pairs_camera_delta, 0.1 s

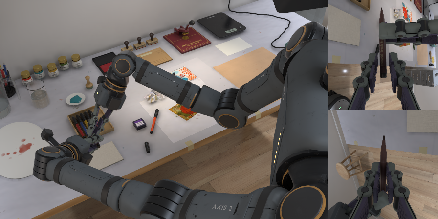R -210 62 1121, -45 83 33, 80 21 56, 9. L -200 96 1081, 29 -13 95, 49 -83 -26, 17. Camera 975, -5 -75 -66

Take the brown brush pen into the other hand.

R: grip=-4 | L: position x=+0 y=+0 z=+0 grip=-17
